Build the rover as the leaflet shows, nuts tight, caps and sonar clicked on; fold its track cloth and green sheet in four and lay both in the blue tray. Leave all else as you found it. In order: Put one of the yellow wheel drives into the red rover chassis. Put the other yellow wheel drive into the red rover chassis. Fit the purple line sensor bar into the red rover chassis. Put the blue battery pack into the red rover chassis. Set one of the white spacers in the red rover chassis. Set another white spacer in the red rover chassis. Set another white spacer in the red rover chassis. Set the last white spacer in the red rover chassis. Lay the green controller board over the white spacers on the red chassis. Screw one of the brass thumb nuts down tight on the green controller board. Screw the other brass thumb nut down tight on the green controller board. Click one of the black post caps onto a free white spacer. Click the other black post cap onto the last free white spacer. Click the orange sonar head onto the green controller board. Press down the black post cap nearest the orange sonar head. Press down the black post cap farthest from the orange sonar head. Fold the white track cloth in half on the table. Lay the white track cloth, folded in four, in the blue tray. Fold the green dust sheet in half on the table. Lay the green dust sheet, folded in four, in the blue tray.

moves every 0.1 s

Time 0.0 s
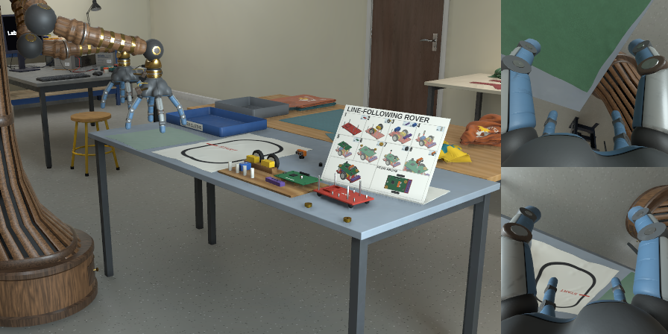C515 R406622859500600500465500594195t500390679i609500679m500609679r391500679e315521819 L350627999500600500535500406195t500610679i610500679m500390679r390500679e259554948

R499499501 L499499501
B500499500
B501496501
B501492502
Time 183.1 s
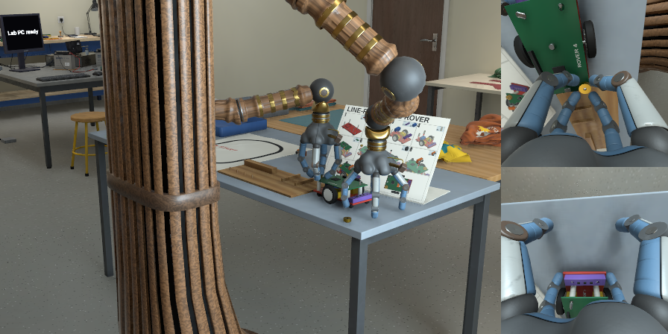C515 R596663732500600500401500516152t500414679i586500679m500586679r414500679e590550637 L556649771499600500477500403032t500526679i526500679m499474679r474500679e453590760

L498499500500454499500
L499499500500454499500
L499500500500455500500
L499500500500455500500
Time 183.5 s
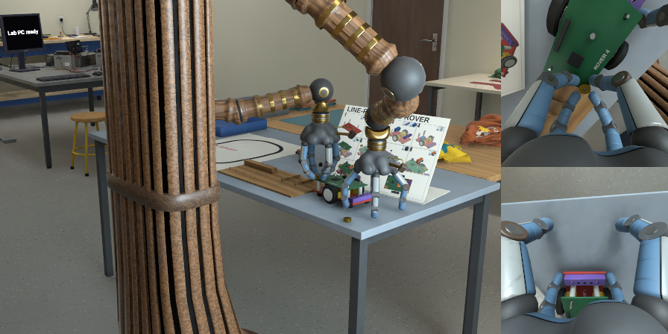C515 R596663732500600500401500516152t500414679i586500679m500586679r414500679e590550637 L556649771500600500546500411032t500526679i526500679m499474679r474500679e453590759

L498499500500454500500
L498499500500454500500e502499494
L499499500500454500500
L499499499500457500500
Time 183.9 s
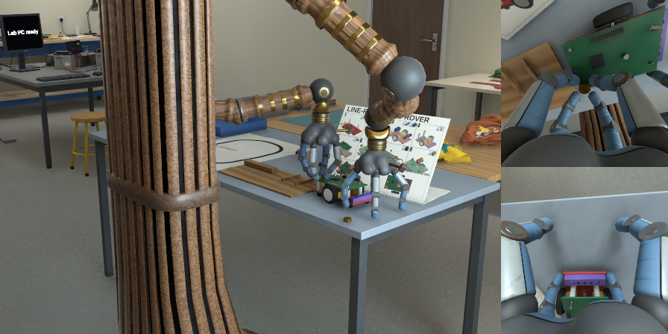C515 R596663732500600500401500516152t500414679i586500679m500586679r414500679e590550637 L556649771500600500593500463032t500526679i526500679m499474679r474500679e453590758

L499499501501474500500
L499500500501492500500
hold
L498499500
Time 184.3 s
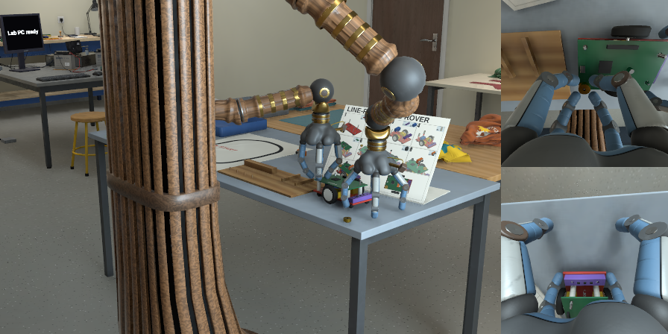C515 R596663732500600500401500516152t500414679i586500679m500586679r414500679e590550637 L556649771499600500599501486032t500526679i526500679m499474679r474500679e454590758

Lt500496500i497500500m501504500r502500500
Lt500494500i495500500m501506500r508500500
Lt500494500i495500500m500506500r507500501
Lt500494500i494500500m500507499r505500500
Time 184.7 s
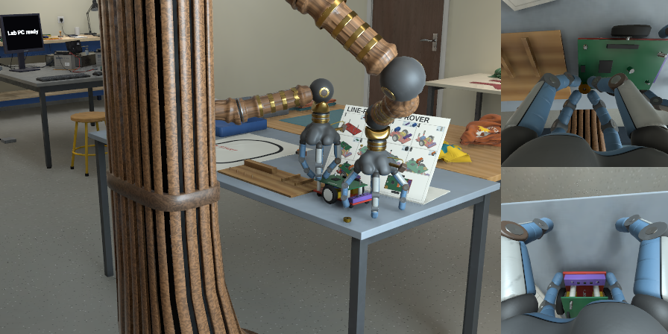C515 R596663732500600500401500516152t500414679i586500679m500586679r414500679e590550637 L556649771499600500599501486023t500521680i522500679m500478680r479500680e453590758

Lt500499499i494500500m500502499r501500499
Lt500496498i496500498m500505497r506500497
Lt500492495i491500494m500511494r512500494
Lt500489495i488500493m500514493r516500493
Lm500514493
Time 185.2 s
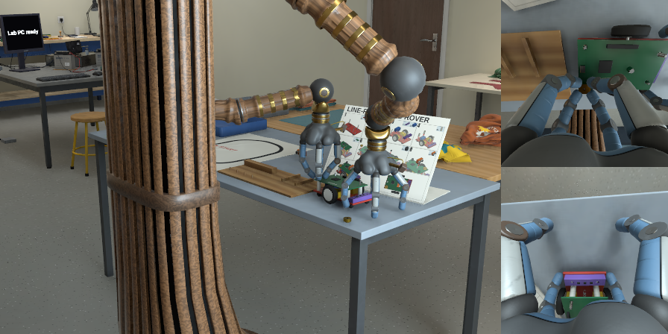C515 R596663732500600500401500516152t500414679i586500679m500586679r414500679e590550637 L556649771499600500599501486019t500519679i520500679m501480679r480499679e453590758

Lt500490495m499514493r514501493
Li488500494
hold
hold
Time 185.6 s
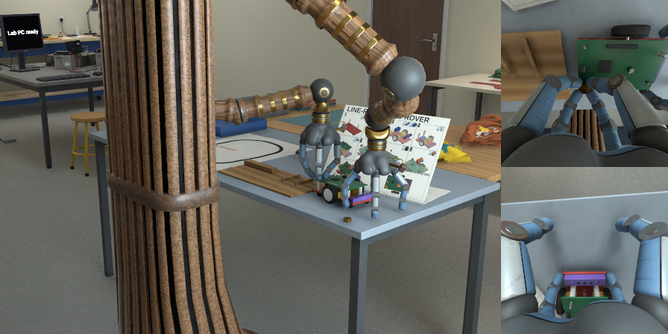C515 R596663732500600500401500516152t500414679i586500679m500586679r414500679e590550637 L556649771499600500599501486019t500519679i520500679m500480679r480500679e453590758

L499499500500520500500
L499499500500539500500
L499499500500545499500t500490495i487502493m500515493r515499492
L499499500500546499500t500489494i486503492m502516492r517498491
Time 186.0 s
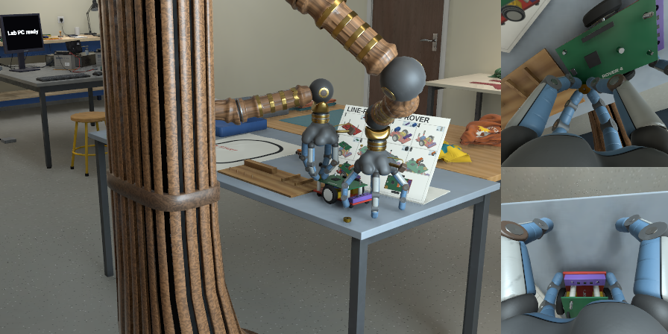C515 R596663732500600500401500516152t500414679i586500679m500586679r414500679e590550637 L556649771500600500576500435018t500519679i519498678m498481679r481501679e453590759

L499499500500546500500t500487493i484504490m503518490r519497489
L499499501500546500500
L499499500500546500500i484504491
L499499500500546500500
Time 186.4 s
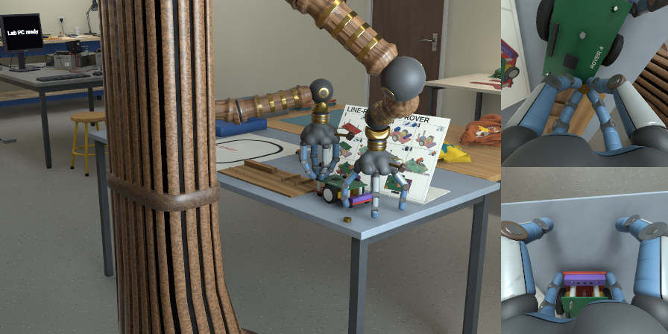C515 R596663732500600500401500516152t500414679i586500679m500586679r414500679e590550637 L556649771500600501515501401018t500518679i519499678m499481679r481501679e453590760

L499499500500546500500
L499499500500546500500
L499499500499546500500
L499499500499546500500i484504491r518496490
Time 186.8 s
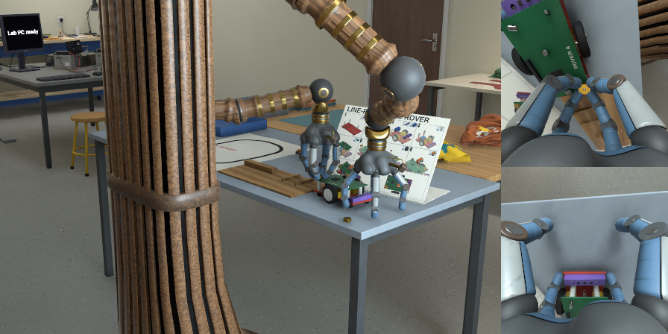C515 R596663732500600500401500516152t500414679i586500679m500586679r414500679e590550637 L556649771500600500446500416018t500518679i519499678m499481679r481501679e453590760

L499499500500546500500
L499499500500546500500
L499499500500546500500e502500497
L499499499500546500500
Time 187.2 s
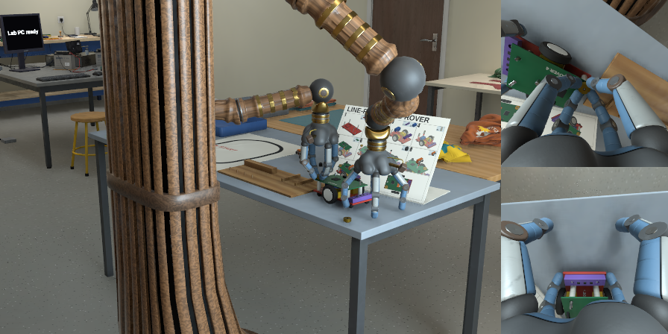C515 R596663732500600500401500516152t500414679i586500679m500586679r414500679e590550637 L556649771500600500404500472018t500518679i519499678m499481679r481500679e453590761

L499499499500546500500
L499499500500546500500
L499499500500546500500
L499499500500546500500i484505491m503518490r518496490
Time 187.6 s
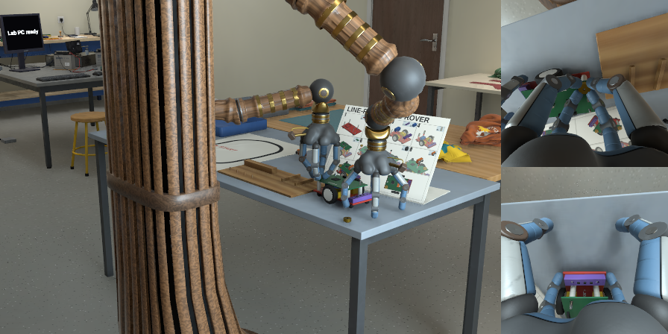C515 R596663732500600500401500516152t500414679i586500679m500586679r414500679e590550637 L556649771500600500409499542018t500519679i519499678m499481679r481500679e453590761

L499499500500546500500
L499499500500546500500
L499499500499546500500
L499499500499546500500
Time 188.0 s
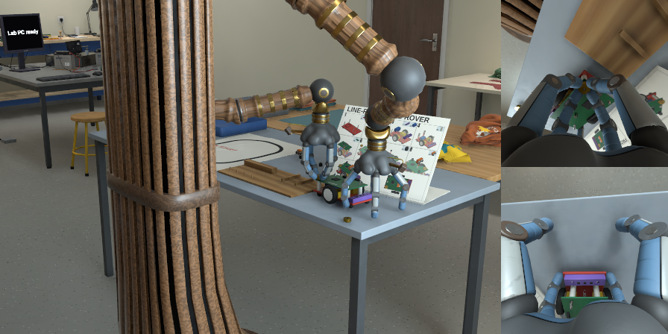C515 R596663732500600500401500516152t500414679i586500679m500586679r414500679e590550637 L556649771500600500459500591018t500519679i519500678m500481679r482500679e453590762

L499499500500546500500
L498499500500546499500
L498499500500546499500
L498499500500546500500i484502491m501518490
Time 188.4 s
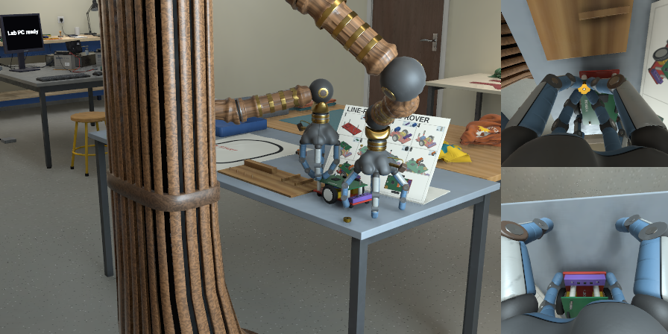C515 R596663732500600500401500516152t500414679i586500679m500586679r414500679e590550637 L556649771500600500529500596018t500519679i519501678m501481679r482500679e453590762

L498499500500546500500
L498499500500546500500
L498499500500546500500e502499497
L498499500500545500500
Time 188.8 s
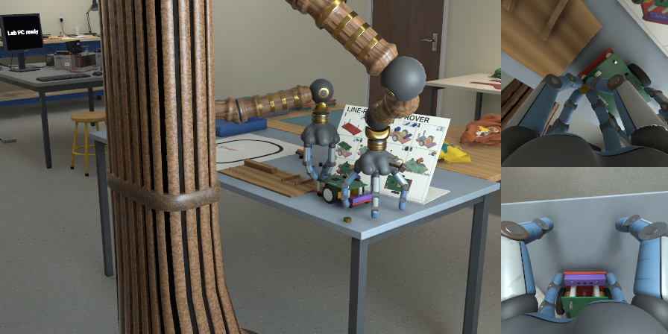C515 R596663732500600500401500516152t500414679i586500679m500586679r414500679e590550637 L556649771500600500585500553018t500519679i519500678m500481679r482500679e453590762

L499499500500530500500
L499499501500511500500
Lt499489494i485502492m501516491r516497491
Lt499491495i489502494m501513493r512497493
Lt500492496i490501495m501511494r510498495
Lt500497499i496501498m501505498r505499498
Lt500501500i500501500m500501500r501500500
L498499500i501500500m500499500r499500500
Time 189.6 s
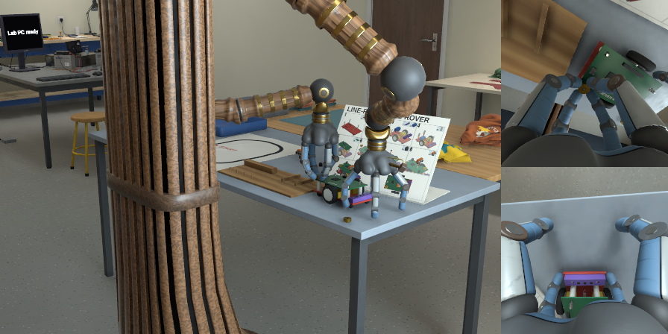C515 R596663732500600500401500516152t500414679i586500679m500586679r414500679e590550637 L556649771499600500593501537021t500520679i521500679m500479680r480500680e453590762

Lt500502499i502500499m500499499r499500499
Lt500502499i502500499m500498499r498500499
Lt500504500i504500500m500496500r496500500
Lt500503500i503500500r496500499
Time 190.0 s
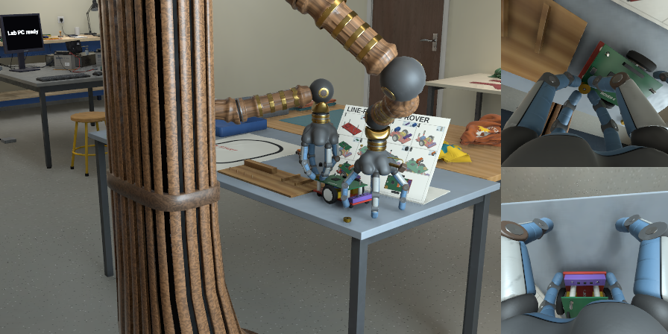C515 R596663732500600500401500516152t500414679i586500679m500586679r414500679e590550637 L556649771499600500593501537027t500523679i524500678m500476679r477500679e453590762

Li501500501m500498500r497500500
Lr499500500
hold
Li501500500
Li501500500
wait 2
L499499500500480499500
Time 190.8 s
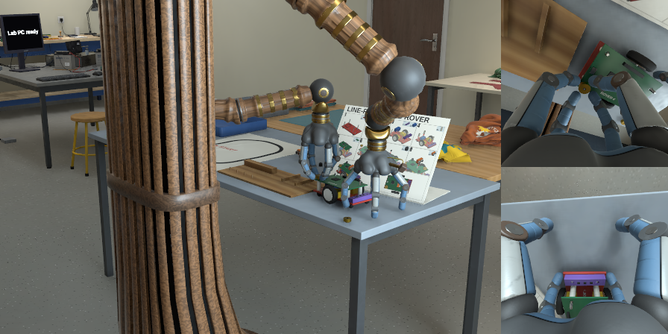C515 R596663732500600500401500516152t500414679i586500679m500586679r414500679e590550637 L556649771500600500591500541029t500524679i525500679m500475679r475500679e453590762

L499499500500460499500
L499500500500454500500
L499500500500454500500
L499499500500454500500
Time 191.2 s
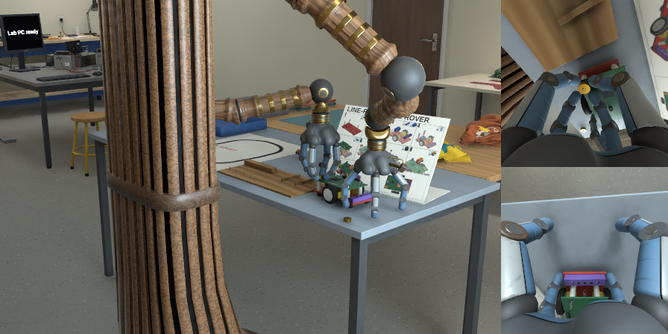C515 R596663732500600500401500516152t500414679i586500679m500586679r414500679e590550637 L556649771500600500542500591029t500524679i525500679m500475679r475500679e453590762

L498499500500454500500
L498499500500454500500
L499499500500454500500
L499499500500455500500
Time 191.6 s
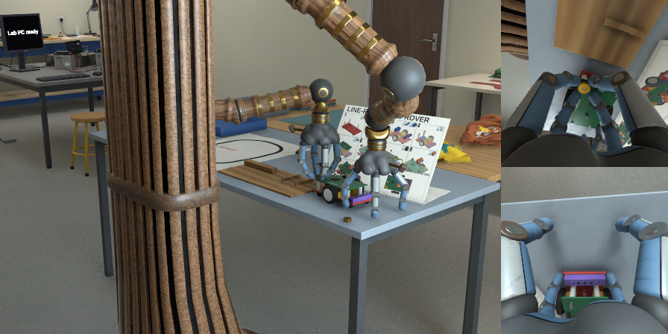C515 R596663732500600500401500516152t500414679i586500679m500586679r414500679e590550637 L556649771500600500481500598029t500524679i525500679m500475679r475500679e453590762

L499500500500455500500
L499500500500454500500
L499499500500454500500e503499495
L498499500500454500500
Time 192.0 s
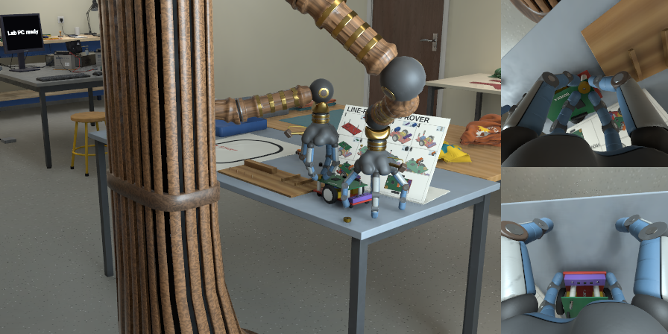C515 R596663732500600500401500516152t500414679i586500679m500586679r414500679e590550637 L556649771500600500416500555029t500524679i525500679m500475679r475500679e453590761

L498499500500454500500
L498500501500454500500
L499500500500454500500
L499499500500454499500
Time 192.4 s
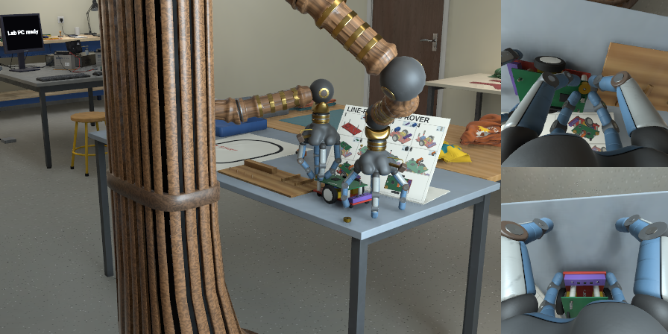C515 R596663732500600500401500516152t500414679i586500679m500586679r414500679e590550637 L556649771500600500401500486029t500524679i525500679m500475679r475500679e453590761

L499499500500454499500
L498499500500454500500
L499499500500455500500
L499500500500455500500
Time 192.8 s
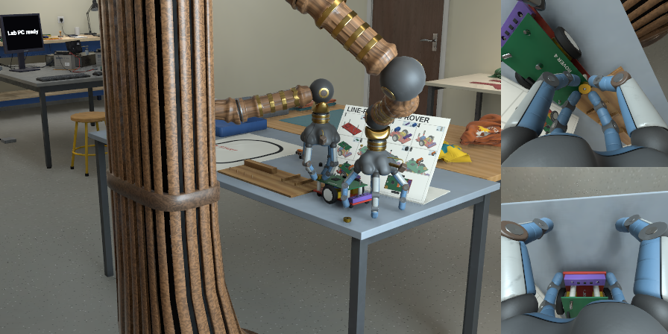C515 R596663732500600500401500516152t500414679i586500679m500586679r414500679e590550637 L556649771500600501434500425029t500524679i525500679m500475679r475500679e453590760

L499500500500454499500
L498499500500454499500
L498499500500454500500e502500495
L499499500500454500500
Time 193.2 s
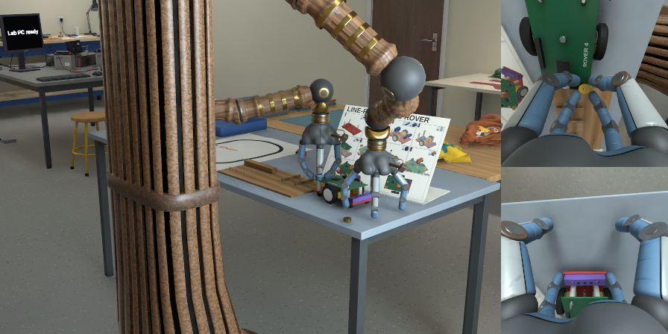C515 R596663732500600500401500516152t500414679i586500679m500586679r414500679e590550637 L556649771500600500500500400029t500524679i525500679m500475679r475500679e453590760

L499499499500454500500
L498499501500454499500
L498500501500454499500
L499500501500454500500
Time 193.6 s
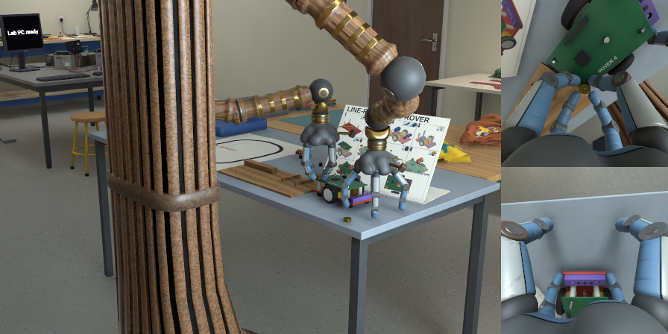C515 R596663732500600500401500516152t500414679i586500679m500586679r414500679e590550637 L556649771500600500566500425029t500524679i525500679m500475679r475500679e453590759

L499499500500454500500
L499499499500455500500
L498499500500456500500e502499494
L498499500500470500500
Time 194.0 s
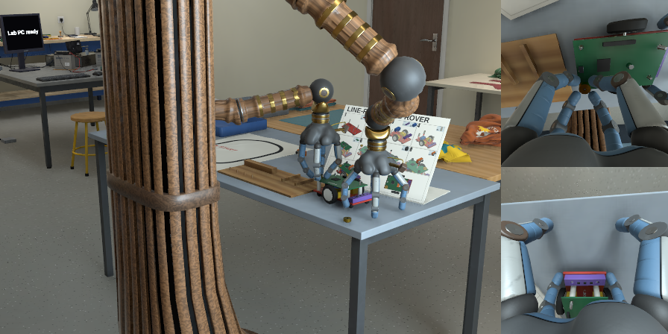C515 R596663732500600500401500516152t500414679i586500679m500586679r414500679e590550637 L556649771500600500598500481029t500524679i525500679m500475679r475500679e453590758

L499499499500489500500
hold
hold
Lt500499500i498500500m500502500r502500500
Lt500495500i495500500m500505500r505500500
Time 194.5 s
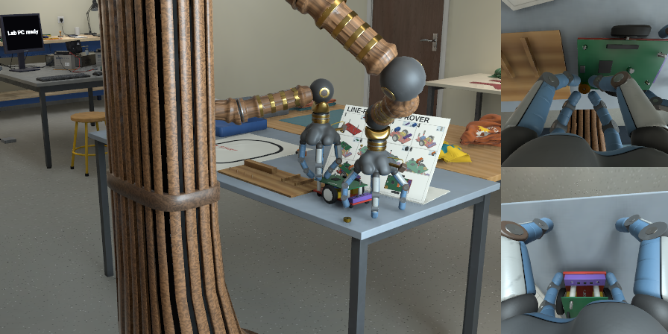C515 R596663732500600500401500516152t500414679i586500679m500586679r414500679e590550637 L556649771499600500599501486028t500524679i524500679m500476679r476500679e454590758

Li495500500m500505500r505500500
Lt500495500i494500500m500506500r506500500
Lt500499499i499500499m500502499r503500499
Lt500496497i493500496m500508496r507500496
Lt500491495i486500492m500514492r513500492
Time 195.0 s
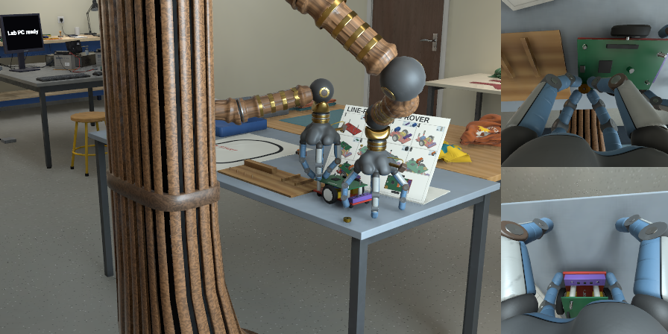C515 R596663732500600500401500516152t500414679i586500679m500586679r414500679e590550637 L556649771499600500599501486021t500520679i521500679m500479679r480500679e454590758

Lt500488494i482500490m500519490r518500490
L499499500500501499500m500518490
L499499500500516499500r516500491
L499499500500535500500
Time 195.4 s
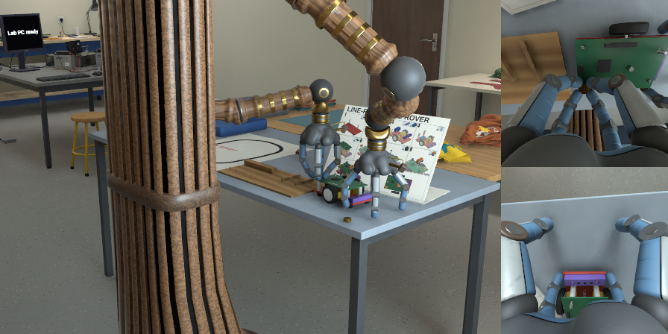C515 R596663732500600500401500516152t500414679i586500679m500586679r414500679e590550637 L556649771500600500597500475018t500519678i520501678m501480679r481499678e453590758

L499499500500544500500i483499491r516501491
L499499500500546500500
L499499501500546500500
L499499500500546500500
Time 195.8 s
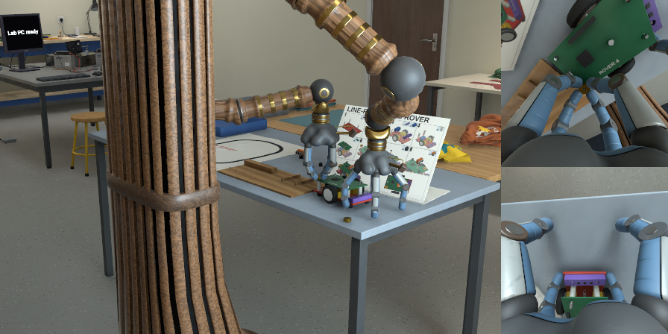C515 R596663732500600500401500516152t500414679i586500679m500586679r414500679e590550637 L556649771499600500559501419018t500519678i519501678m500481679r481499678e453590759

L499499500500546499500
L499499500500546499500
L499499500500546500500
L499499500499546500500
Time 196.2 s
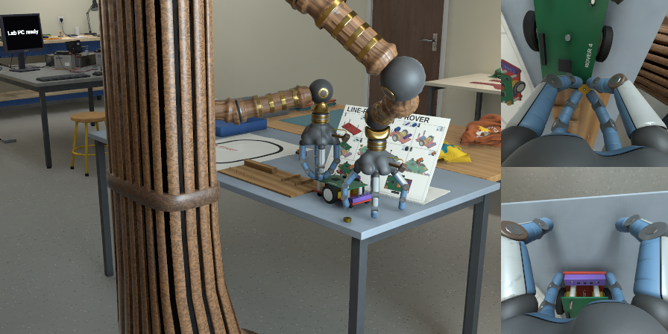C515 R596663732500600500401500516152t500414679i586500679m500586679r414500679e590550637 L556649771500600501491501400018t500519678i519501678m500481679r481500678e453590760

L499499500499546500500
L499499500500546500500
L499499500500546500500
L499499500500546500500
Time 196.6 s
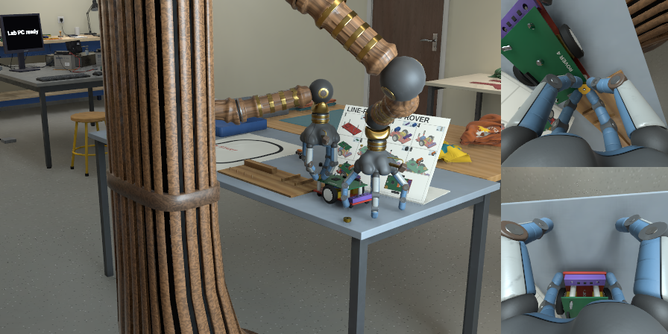C515 R596663732500600500401500516152t500414679i586500679m500586679r414500679e590550637 L556649771500600500428500431018t500519678i519501678m500481679r481500678e453590761

L499499499500546500500
L499499499500546500500
L499499500500546500500
L499499500500546500500i484498491m499517490r516502491e503500497
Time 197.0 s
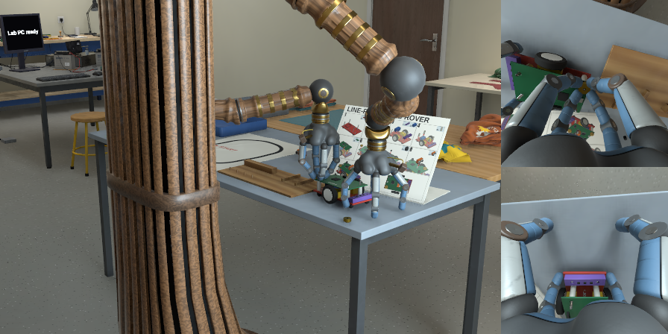C515 R596663732500600500401500516152t500414679i586500679m500586679r414500679e590550637 L556649771500600500400500495018t500519678i519501678m500481679r481500678e453590761

L499499500500546500500
L499499499500546500500
L499499500500546500500
L499499500500546500500
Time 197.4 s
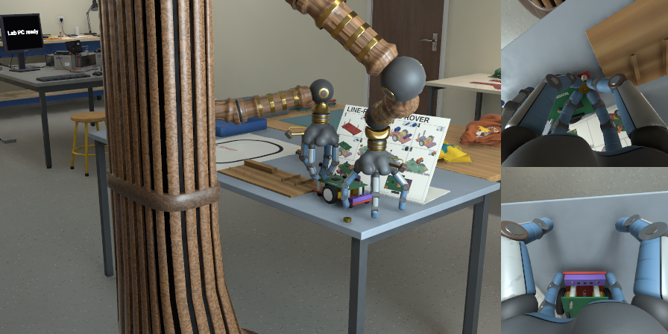C515 R596663732500600500401500516152t500414679i586500679m500586679r414500679e590550637 L556649771500600500422500562018t500519678i519500678m500481678r481500678e453590761

L499499500500546500500
L499499500500546500500
L499499500500546499500
L499499500500546499500
